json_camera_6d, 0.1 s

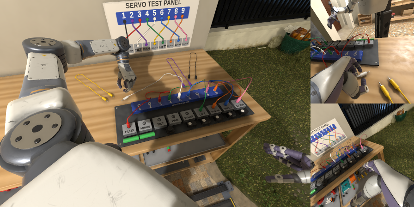R 351 177 399, -76 6 64, 51 -55 66, 96, tips 15 -12 123, 21 106 124, 4 106 125, -13 107 122, -28 104 102. L -173 -69 686, -31 80 51, -69 -56 46, 10, tips 17 -29 107, 18 -65 107, 6 -44 74, -10 -40 66, -21 -39 60. Base. Head 40 50. Camera 526, 0 -64 -77
{"right": {"position": [0.351, 0.177, 0.399], "rotation": [-0.394, -0.831, -0.393, 0.511, -0.553, 0.657], "gripper": 0.096, "thumb": [0.015, -0.012, 0.123], "index": [0.021, 0.106, 0.124], "middle": [0.004, 0.106, 0.125], "ring": [-0.013, 0.107, 0.122], "little": [-0.028, 0.104, 0.102]}, "left": {"position": [-0.173, -0.069, 0.686], "rotation": [-0.656, 0.211, -0.725, -0.687, -0.564, 0.457], "gripper": 0.010, "thumb": [0.017, -0.029, 0.107], "index": [0.018, -0.065, 0.107], "middle": [0.006, -0.044, 0.074], "ring": [-0.010, -0.040, 0.066], "little": [-0.021, -0.039, 0.060]}, "base": [0.000, 0.000, 0.000], "head": [0.696, 0.874]}

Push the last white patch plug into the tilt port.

{"right": {"position": [0.351, 0.177, 0.399], "rotation": [-0.394, -0.831, -0.393, 0.511, -0.553, 0.658], "gripper": 0.096, "thumb": [0.015, -0.012, 0.123], "index": [0.021, 0.106, 0.124], "middle": [0.004, 0.106, 0.125], "ring": [-0.013, 0.107, 0.122], "little": [-0.028, 0.104, 0.102]}, "left": {"position": [-0.164, -0.039, 0.702], "rotation": [-0.654, 0.156, -0.740, -0.670, -0.575, 0.470], "gripper": 0.010, "thumb": [0.017, -0.029, 0.106], "index": [0.017, -0.065, 0.107], "middle": [0.006, -0.043, 0.074], "ring": [-0.010, -0.041, 0.065], "little": [-0.021, -0.040, 0.059]}, "base": [0.000, 0.000, 0.000], "head": [0.694, 0.873]}
